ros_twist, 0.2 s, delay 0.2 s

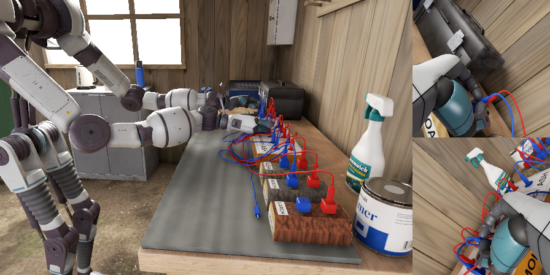R 909 88 98, 87 45 -18, 46 -89 1, 0, tips 22 47 134, 28 70 137, 9 56 79. L 911 404 100, 86 -46 -20, -47 -88 0, 0, tips 27 -46 134, 27 -70 136, 9 -55 79. Base. Camera 741 -882 377, -9 94 -33, 100 9 0

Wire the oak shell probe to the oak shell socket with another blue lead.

right_twist: {linear: {x: -0.009, y: -0.018, z: -0.001}, angular: {x: -0.13, y: 0.21, z: -0.01}}
right_gripper: {position: 0.000}
right_thumb: {thumb_x: 0.000, thumb_y: 0.000, thumb_z: 0.000}
right_index: {index_x: 0.000, index_y: 0.000, index_z: 0.000}
right_middle: {middle_x: 0.000, middle_y: 0.000, middle_z: 0.000}
left_twist: {linear: {x: 0.000, y: 0.000, z: 0.000}, angular: {x: 0.00, y: 0.00, z: 0.00}}
left_gripper: {position: 0.000}
left_thumb: {thumb_x: 0.000, thumb_y: 0.000, thumb_z: 0.000}
left_index: {index_x: 0.000, index_y: 0.000, index_z: 0.000}
left_middle: {middle_x: 0.000, middle_y: 0.000, middle_z: 0.000}
cmd_vel: {linear: {x: 0.000, y: 0.000}, angular: {z: 0.00}}
